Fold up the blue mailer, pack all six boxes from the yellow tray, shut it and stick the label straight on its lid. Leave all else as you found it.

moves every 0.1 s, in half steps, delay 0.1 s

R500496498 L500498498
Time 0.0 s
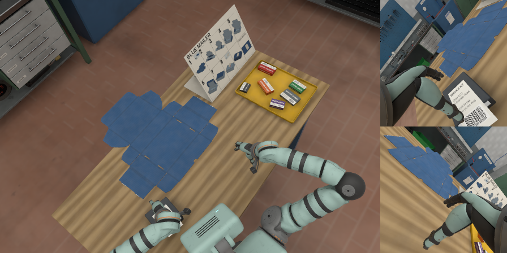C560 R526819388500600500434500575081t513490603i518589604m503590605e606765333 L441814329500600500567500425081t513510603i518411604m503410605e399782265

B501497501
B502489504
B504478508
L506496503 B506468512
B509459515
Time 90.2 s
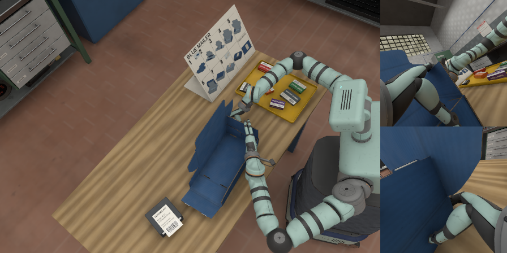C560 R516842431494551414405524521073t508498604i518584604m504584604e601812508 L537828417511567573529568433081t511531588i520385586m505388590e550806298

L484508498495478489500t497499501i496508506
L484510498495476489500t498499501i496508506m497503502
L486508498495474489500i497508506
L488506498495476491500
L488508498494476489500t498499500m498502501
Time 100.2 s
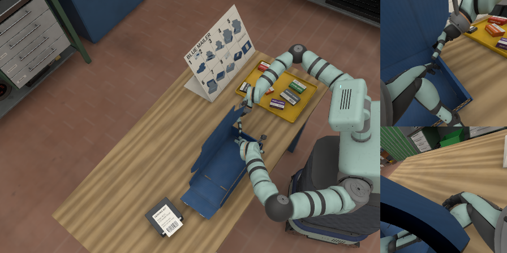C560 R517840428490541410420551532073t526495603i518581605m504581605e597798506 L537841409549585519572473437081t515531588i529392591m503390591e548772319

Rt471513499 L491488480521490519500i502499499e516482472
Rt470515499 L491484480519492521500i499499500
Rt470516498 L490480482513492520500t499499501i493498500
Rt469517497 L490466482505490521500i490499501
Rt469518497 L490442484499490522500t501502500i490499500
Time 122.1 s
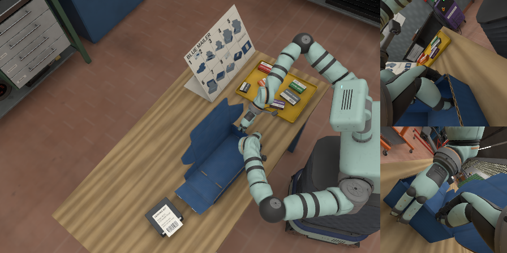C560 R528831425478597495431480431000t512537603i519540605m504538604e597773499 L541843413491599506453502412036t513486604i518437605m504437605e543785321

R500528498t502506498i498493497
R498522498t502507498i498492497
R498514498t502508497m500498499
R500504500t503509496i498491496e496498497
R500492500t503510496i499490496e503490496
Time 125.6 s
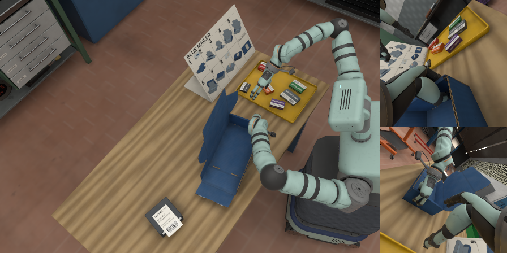C560 R550813467480598492431480430081t513490603i518590604m503590605e639774518 L544844438490599503488502401005t512471604i519456605m503451604e547771345

R504494543500500498500 L503498533500484500500e517486547
R503494537500500498500 L504496529502486500500e518488545
R503494525 L503496519502490502500t504483494i498512494m501505498
L501496506500494502500
L502496500500498500500
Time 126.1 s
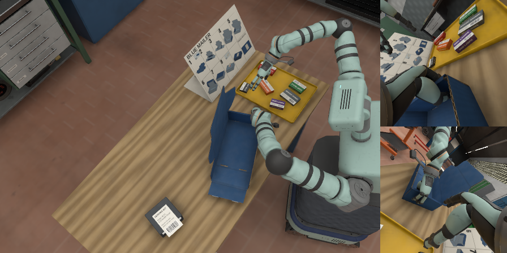C560 R551812477481598491431480430081t513490603i518590604m503590605e644775519 L544843446489599502501502400005t512471604i520456605m504451604e552765357

L503498496
hold
hold
R502496498
R503494496 L505496497
L507496497
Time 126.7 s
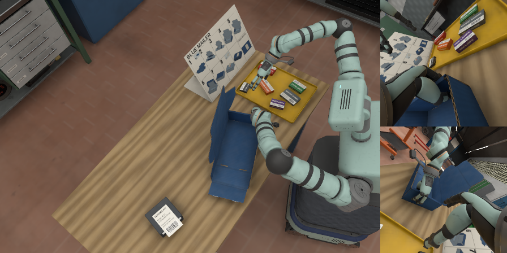C560 R551812477481598491431480430081t513490603i518590604m503590605e644775519 L544844446490599502501502400005t513472604i520457605m504451604e552765357

Lt505482493
hold
hold
Le490516497
Re494496499 Le476542484
Le462572472
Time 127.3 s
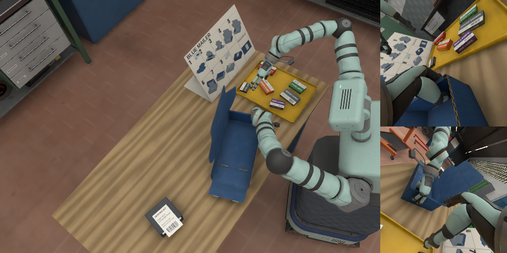C560 R551812477481598491431480430081t513490603i518590604m503590605e644775519 L545843446490599501501502400005t513472604i520457605m504451604e552765357

L503500496e460590470
L500498498e466600473
Le474604482
Lt505480492i496515493m500506497e483606490
Lt505477490i496516492m500507497e492610497
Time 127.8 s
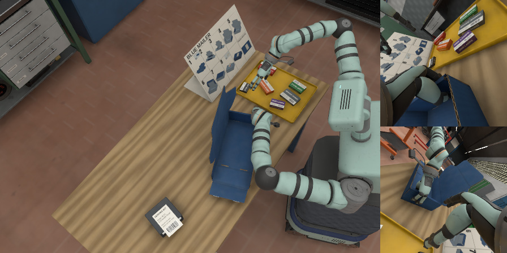C560 R551812477481598491431480430081t513490603i518590604m503590605e644775519 L545844446490599501501502400005t513472604i520456605m504451604e543788350

Lt506475489i496518491m500508496e503612505
Li498517491e514610512
Le523606522
L502498498m500507497e521576519
Le510530512
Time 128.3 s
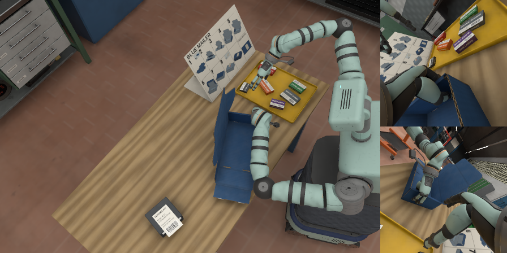C560 R551812477481598491431480430081t513490603i518590604m503590605e644775519 L545843446490599502501502400005t513471604i518456605m504452604e545818351

R500496498
hold
hold
L502492498t504483494i499511495m500504498
L504488499t501496499i500503499m500501500
L504486499t500501500i500499500m500499500
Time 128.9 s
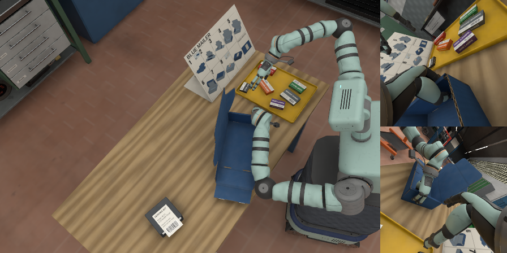C560 R550812477481598491431480430081t513490603i518590604m503590605e644775519 L545843446490599502501502400005t513472604i517456605m504452604e546821352

L502480498t500501500i500499500m500499500
L502458498t500501500i500498500m500498500
L501434496t501502500i500498500m500497500
L501422494t501506499i500490499m500493500
R503496496 L501424490t500512500i500484500m500487501
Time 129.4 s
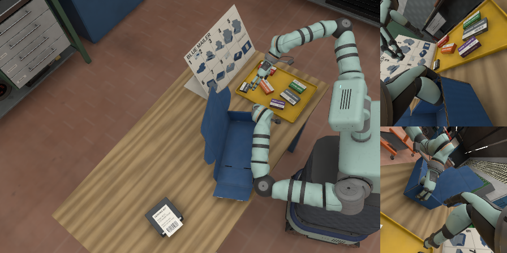C560 R550812477481598491431480430081t513490603i518590604m503590605e644775519 L545834446490599502501502400011t513475605i518453605m504449604e544815353

R501498492 L496446475502492500500t500515500i500481500m500483501
R498500488504502499500 L488468456504482499500t500514500i500483500m500484500
R495502479506502499500 L479480432508470497500t500509500m500491500
R492502471508502497500 L472484411511460495500e490506414
R491504462512502498500 L467486394513452494500i500498500e496506398
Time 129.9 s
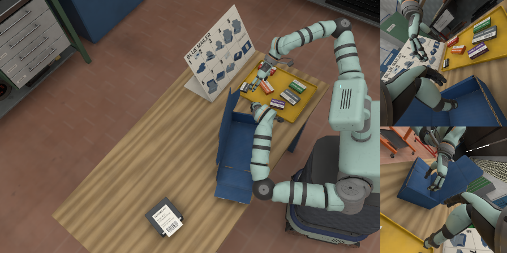C560 R550813475482598493430482431081t513490603i518590604m503590605e642775519 L542822437490599504515506401049t513491604i518430605m504429605e542807344

R490506458512502498500 L464488386513448494500e504500389
R486508454513502496500 L462490387509448495500e511494395
R485510451513502496500 L459494391507450495500e518492402
R483512449510502497500 L457496395507450497500
R483512447510502497500 L454500396506452501500
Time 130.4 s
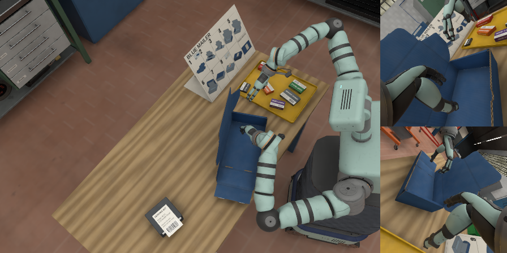C560 R546815464485599505428493431081t513490603i518590604m503590605e631771516 L532819407491599511559514420052t513493604i518428605m504428605e544806315

R482512445 L451500392506450503500
R480512445504500501500e443484472 L447502389505448505500
R475512438 L447502393503448507500
R468512429 L448504401503448507500
R463514420 L451506416503452507500
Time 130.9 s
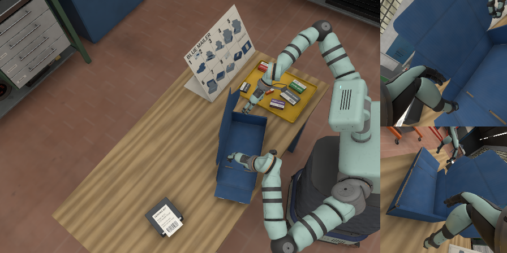C560 R541819451487598511428498431081t513490603i518590604m503590605e616767509 L519820381484598512586520453052t513493604i518428605m504428605e554802291

R459518417 L453510437501456504500
R464522430 L440518469501460504500
R473530450 L425528503500462502500
R482554473 L423540531498470502500
R489576490e466536487 L429550544498478502500
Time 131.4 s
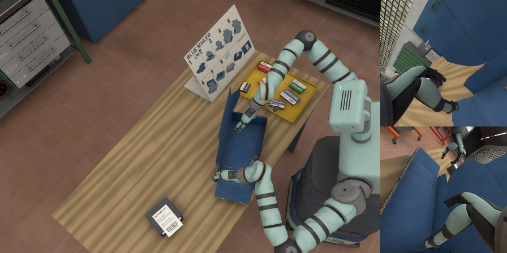C560 R530825430487598512428499431081t513490603i518590604m503590605e597767497 L503824364476597506597524493052t513493604i518428605m504428605e554803291

R496588499e471542492 L453562544500488502500e477526545
R498584500 L479568535e488550543
R502550498 L493542519
R502514498 L499514506500500502500
hold
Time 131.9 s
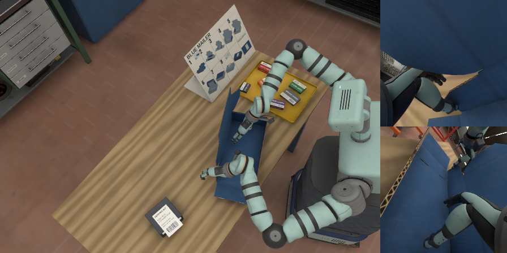C560 R527847428487598511428498431081t513490603i518590604m503590605e590777494 L489840374476597502597524507052t513493604i518428605m504428605e548814304

hold
hold
R502498500
R502498502 L502498502
R504498503 L501498504
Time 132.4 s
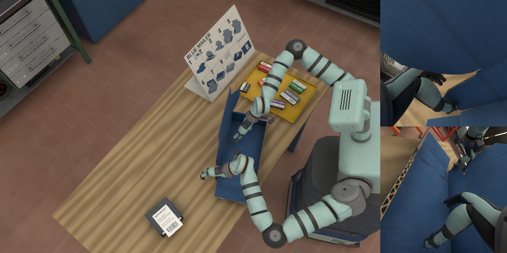C560 R527847428487598511428498431081t513490603i518590604m503590605e590777494 L489840374475597502597525507052t513493604i518428605m504428605e548814305

hold
hold
hold
R508502499 L516504502500498500500
R515508496500498500500 L530510504500496500500
R517512496500496500500 L533512507
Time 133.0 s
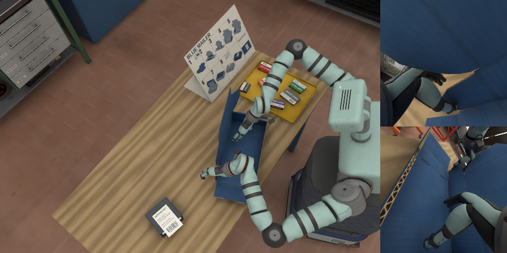C560 R528848428486598511428498431081t513490603i518590604m503590605e591777495 L489841375475597502597525507052t513493604i518428605m504428605e548815305

R514516498 L531510511500498500500
R508518499 L524506518
R504518501 L521504519
R502520502t502505502i500495502m501497501 L544504506498508498500
Rt503516503i500488503m501494501 L568504492499514496500
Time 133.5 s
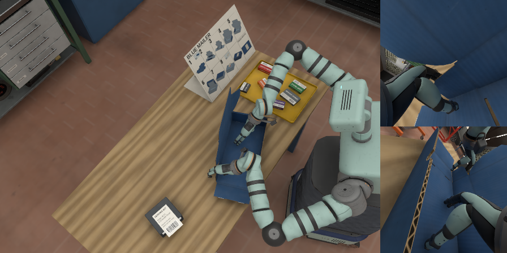C560 R530851427486598511429498430081t510489602i517590604m503590605e590779495 L496844378474597501596525509052t513493604i518428605m504428605e548818307

Rt503527503i500481504m501490501 L574502492499516496500
Rt503527504i500484504m501490502 L572498504497516495500
Rt503520505i501489503m501494502 L566496522497516495500e495492503
Rt504512503i501494501m501499501 L557496539497516493500
Rt504507502i501498500m501500500 L543496553497518493500
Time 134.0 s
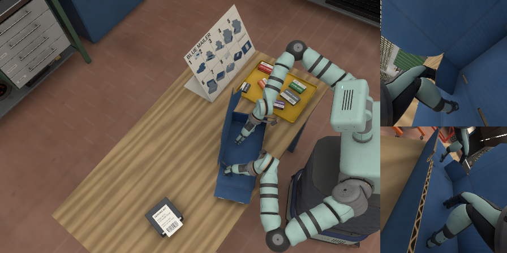C560 R531851427486598511429498430079t509493604i516584606m502586605e590779495 L517845379477597503597523494053t513493604i518427605m504428605e550817302

Rt504504501i501500500m501501500 L527496563499518496500i500502501
Rt504501501i501502499m501502500 L508496568499516496500
Rt503500501 L490496567499516496500
Rt503500501i501503500m501503501 L469496562499518496500
Rt504499500i501503499 L456496552498516498500
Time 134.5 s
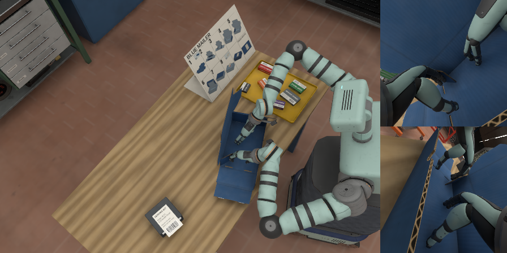C560 R530851427486598511429497430079t509493604i517584606m503585605e590780495 L522845396483598504596518478052t513493604i517429606m504428605e545819315

Ri501503499 L469496530500510500500i500499500
Rm501503500 L491496507
Rt504499500 L509496479500500500500i500499499
L524492457500498500500m500498500
Rt504499500 L531486440500494500500
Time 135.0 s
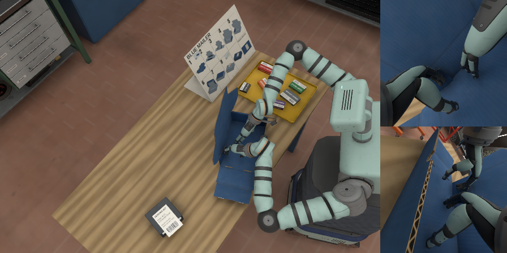C560 R530851427486598511429498430081t509492604i517587605m503586605e590779495 L517844401484599505594516471052t513493604i518429606m504429605e545819318

L529482427500492500500
Rt504498500 L504476420500492502500
L481472424500492502500m500501500
Ri500502499m501504500 L482480455500494500500
L492492487
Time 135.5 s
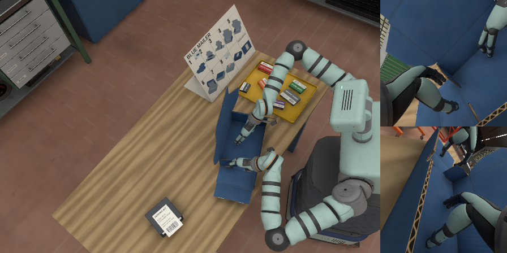C560 R530851427486598511429498430081t509492604i517587605m503586605e590779495 L520839381482598505596518477053t513493604i518429605m504428605e550814300

hold
L500498502
hold
hold
L513458492501502490500t500503500i500496500m500496500
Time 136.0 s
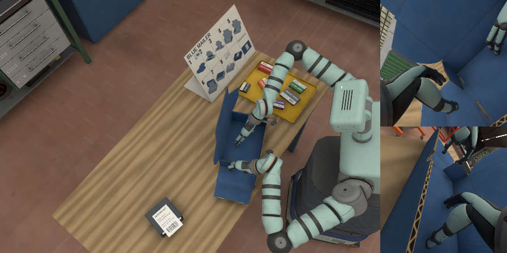C560 R530851427486598511429498430081t509492604i517588604m503586605e590779495 L519838379482598504596518478052t513493604i518429605m504429605e551813299

L525422483503506480500t500505500i500495500m500495500
L532418476501508476500t500504500
L534432473502506474500
L533460464500504472500
L533486456498502469500
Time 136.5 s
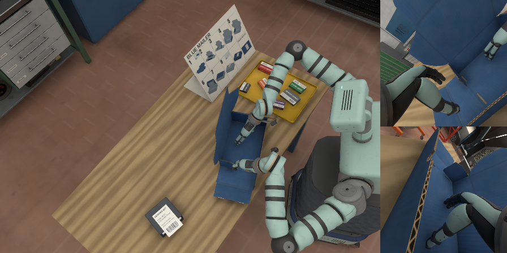C560 R530851427486598511429498430081t509492604i517589604m503586605e590779495 L527823374499600507597503474061t513497604i518424605m504424605e553799293

L535498451497502467500
L538502447493504467500
L536502447492504469500
L534502448494502473500
L531504454493502479500
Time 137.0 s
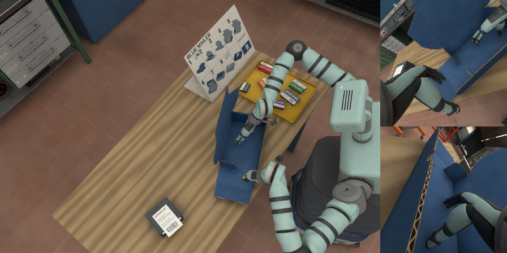C560 R530851427486598511429498430081t509492604i517589604m503586605e590779495 L537821362525597503593477472061t513498604i518424605m504424605e563792282

L529510466494502485500
L536536491497500492500
L542560516
L533556537e471538518
L517540551e452544538
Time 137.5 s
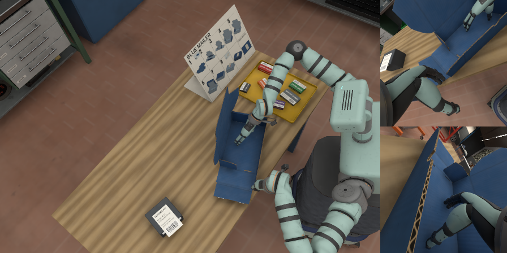C560 R530851427486598511429498430081t509492604i517589604m503586605e590779495 L548830354538593500589464472061t513498604i518424605m504424605e569791276

L481522548500500502500e451540545
L448510539499500504500
L438504540499500504500
L445500547497500506500m500499500
L457498558497500506500
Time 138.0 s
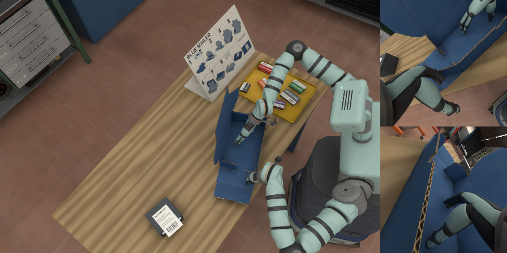C560 R530851427486598511429498430081t509492604i517589604m503586605e590779495 L541836366537593499589465472061t513498604i518424605m504424605e557801287

L474498569499500506500i500499500
L493500574499498508500i500498500
L510500572499498508500i501498500
L529498567499500506500e475502563
L546500557499500506500
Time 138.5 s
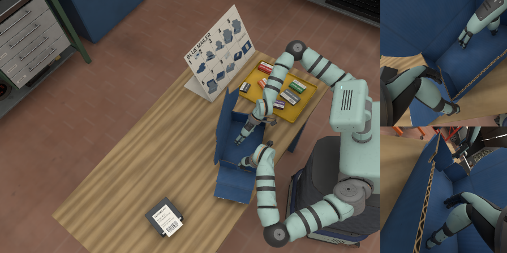C560 R530851427486598511429498430081t509492604i517589604m503586605e590779495 L535836384531595497591469474062t513498604i517423605m504423605e546801306

L562500543499500506500
L567500528499500504500
L540500514i500501501
L510498501
L481496489
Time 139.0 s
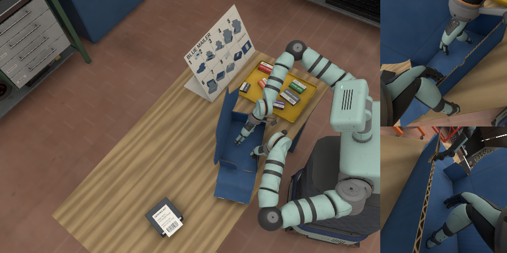C560 R530851427486598511429498430081t509492604i517589604m503586605e590779495 L549837394527596496593473474063t513498604i518422605m504423605e543797317

L457492478i500502500
L439488463500500498500
L434482450e516518448
L453474433500500498500
L477470424500500498500
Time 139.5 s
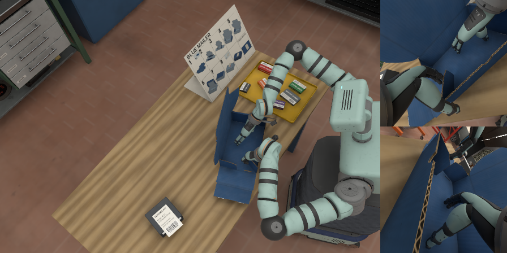C560 R530851427486598511429498430081t509492604i517589604m503586605e590779495 L537834386528596496592472474062t513498604i518424606m504423605e546800308

L493478450
hold
hold
hold
hold
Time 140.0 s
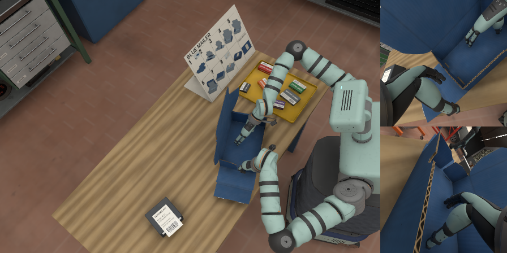C560 R530851427486598511429498430081t509492604i517589604m503586605e590779495 L535830375529596497592471474062t513498604i518424606m504423605e550798297

hold
L498500502
hold
hold
hold
L484496473510506501500
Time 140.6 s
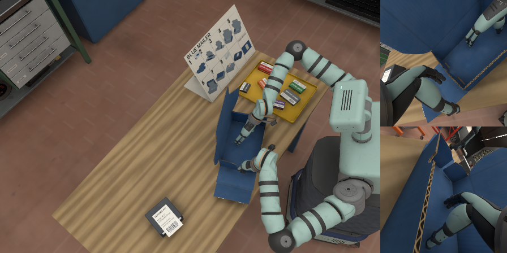C560 R530851427486598511429498430081t509492604i517589604m503586605e590779495 L534830375529596497592471474062t513498604i518424606m504423605e550798298

L466494443520512503500
L458494425524514503500e560536418
L457496421526514504500e565534427
L456496427526514504500
L455498433526512504500
